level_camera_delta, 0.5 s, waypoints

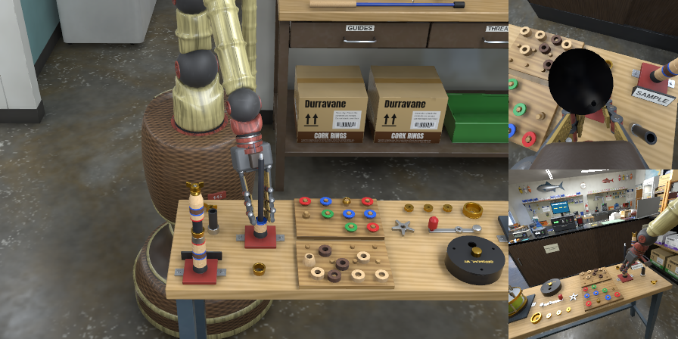R 19 1075 1282, 15 89 -42, -94 0 -34, 30. Base. Camera 1153, 0 59 81, 100 0 0

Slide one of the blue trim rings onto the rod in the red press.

R500500500500500500515 B500500500
